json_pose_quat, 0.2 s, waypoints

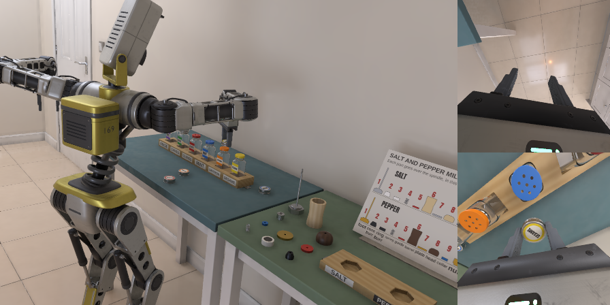R 529 -194 118, 9 1 -100, 60 80 7, 45. L 215 594 163, 0 0 -100, -74 67 0, 63. Base. Camera -984 -1035 644, 83 45 -32, 50 -86 10
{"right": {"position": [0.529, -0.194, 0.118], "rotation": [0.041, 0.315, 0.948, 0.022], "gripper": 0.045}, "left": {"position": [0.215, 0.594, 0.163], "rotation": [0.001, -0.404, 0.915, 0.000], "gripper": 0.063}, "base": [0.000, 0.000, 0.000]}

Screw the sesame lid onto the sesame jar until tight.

{"right": {"position": [0.493, -0.231, 0.149], "rotation": [0.063, 0.205, 0.977, 0.024], "gripper": 0.034}}
